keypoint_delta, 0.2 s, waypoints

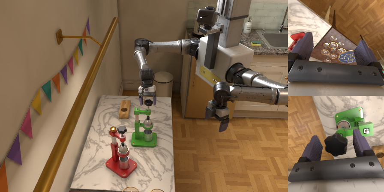R 24 953 1287, 7 93 -35, -98 13 15, 70. L 341 830 964, 0 100 0, 44 0 -90, 94. Base. Camera 2057, 0 57 82, 100 0 0

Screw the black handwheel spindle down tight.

R505496484492517538490505538 L500500500 B500500500
